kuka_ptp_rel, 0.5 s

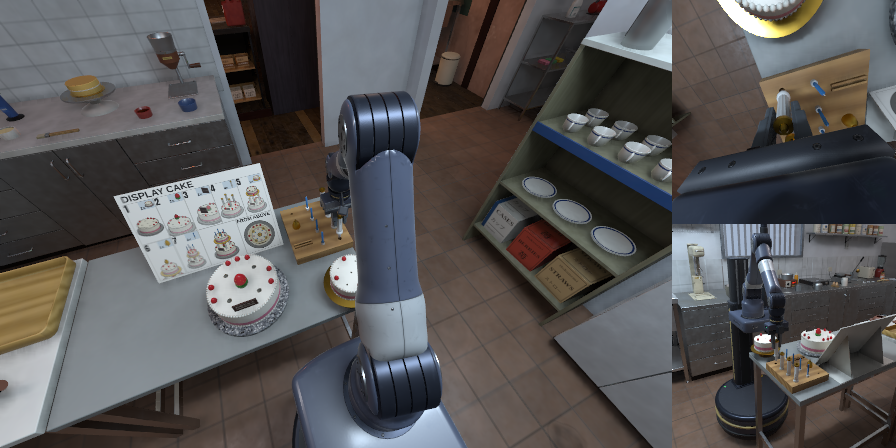R joints 12 45 84 0 51 -12, 531 -96 136, 1 0 -100, 0 100 0, 22. Torso joints 537. Base. Camera 14 124 779, 60 -24 -76, -37 -93 0

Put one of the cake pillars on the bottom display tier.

PTP_REL {A1 -9.71, A2 -10.99, A3 10.23, A4 -0.05, A5 0.75, A6 9.74}
GRIP(0.3)
